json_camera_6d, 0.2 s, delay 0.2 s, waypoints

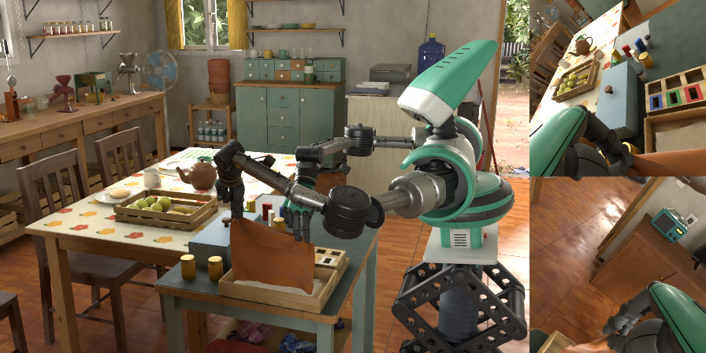R 105 158 1467, 2 95 30, -34 29 -89, 0, tips 14 44 124, 25 52 126, 5 57 124, -10 43 56, -22 42 51. L -76 102 1523, 3 95 30, 8 29 -95, 0, tips 14 -40 122, 24 -44 123, 5 -52 124, -10 -43 56, -22 -42 51. Base. Camera 1594, -2 -96 -29
{"right": {"position": [0.105, 0.158, 1.467], "rotation": [0.940, 0.089, -0.330, -0.341, 0.288, -0.895], "gripper": 0.000, "thumb": [0.014, 0.044, 0.124], "index": [0.025, 0.052, 0.126], "middle": [0.005, 0.057, 0.124], "ring": [-0.010, 0.043, 0.056], "little": [-0.022, 0.042, 0.051]}, "left": {"position": [-0.076, 0.102, 1.523], "rotation": [0.996, -0.052, 0.069, 0.081, 0.294, -0.952], "gripper": 0.000, "thumb": [0.014, -0.040, 0.122], "index": [0.024, -0.044, 0.123], "middle": [0.005, -0.052, 0.124], "ring": [-0.010, -0.043, 0.056], "little": [-0.022, -0.042, 0.051]}, "base": [0.000, 0.000, 0.000]}

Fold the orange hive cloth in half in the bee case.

{"right": {"position": [0.107, 0.180, 1.475], "rotation": [0.937, 0.092, -0.337, -0.349, 0.288, -0.892], "gripper": 0.000, "thumb": [0.018, 0.067, 0.113], "index": [0.020, 0.038, 0.120], "middle": [0.005, 0.048, 0.120], "ring": [-0.010, 0.043, 0.056], "little": [-0.021, 0.041, 0.051]}, "left": {"position": [-0.072, 0.121, 1.535], "rotation": [0.996, -0.052, 0.069, 0.081, 0.293, -0.953], "gripper": 0.000, "thumb": [0.017, -0.055, 0.116], "index": [0.020, -0.037, 0.120], "middle": [0.005, -0.043, 0.120], "ring": [-0.010, -0.043, 0.056], "little": [-0.021, -0.041, 0.051]}, "base": [0.000, -0.001, 0.000]}
